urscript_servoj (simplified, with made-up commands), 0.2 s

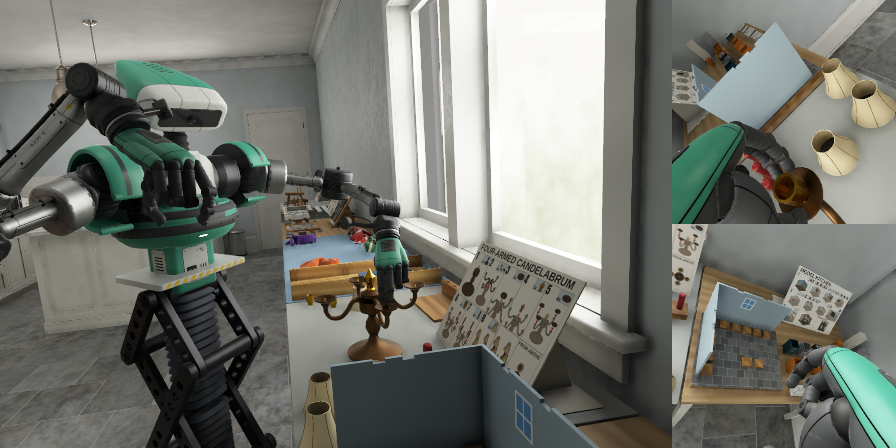R joints 47 70 -10 115 77 -95 20, 436 -335 463, -1 0 -100, 98 18 -1, 40, tips 15 9 117, 15 85 118, 6 43 74, -10 40 66, -22 39 59. L joints 73 55 -84 95 94 -48 -27, 503 154 197, 0 1 -100, -49 87 1, 36, tips 16 -21 124, 24 -73 126, 7 -72 126, -10 -41 66, -21 -39 60. Torso joints 361. Base. Camera 957 -727 538, -54 83 -16, 84 54 -8
right: servoj([0.8196, 1.2157, -0.1754, 2.0089, 1.3478, -1.6614, 0.3446])
right: rq_move(148)
right: set_thumb([0.015, 0.009, 0.117])
right: set_index([0.015, 0.085, 0.118])
right: set_middle([0.006, 0.043, 0.074])
right: set_ring([-0.010, 0.040, 0.066])
right: set_little([-0.022, 0.039, 0.059])
left: servoj([1.2749, 0.9538, -1.4673, 1.6666, 1.6413, -0.8364, -0.4655])
left: rq_move(159)
left: set_thumb([0.016, -0.021, 0.124])
left: set_index([0.024, -0.073, 0.126])
left: set_middle([0.007, -0.072, 0.126])
left: set_ring([-0.010, -0.041, 0.066])
left: set_little([-0.021, -0.039, 0.060])
set_torso([0.361])
set_base([0.000, 0.000, 0.0000])

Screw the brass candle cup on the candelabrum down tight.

right: servoj([0.8174, 1.2162, -0.1750, 2.0093, 1.3471, -1.6598, 0.3443])
right: rq_move(147)
right: set_index([0.015, 0.084, 0.118])
right: set_middle([0.006, 0.044, 0.073])
right: set_little([-0.021, 0.039, 0.059])
left: servoj([1.2683, 1.0010, -1.4932, 1.8224, 1.2357, -0.7829, 0.1914])
left: set_thumb([0.015, -0.021, 0.124])
left: set_ring([-0.010, -0.040, 0.065])
